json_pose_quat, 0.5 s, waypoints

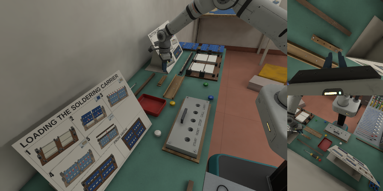R 659 -295 870, 0 0 -100, 48 -88 0, 18. Base. Camera 451 613 1370, 30 -73 -61, -94 -33 -6
{"arm": {"position": [0.659, -0.295, 0.870], "rotation": [0.002, 0.969, 0.245, -0.003], "gripper": 0.018}, "base": [0.000, 0.000, 0.000]}

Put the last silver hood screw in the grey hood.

{"arm": {"position": [0.660, -0.300, 0.856], "rotation": [0.003, 0.967, 0.253, 0.002]}}
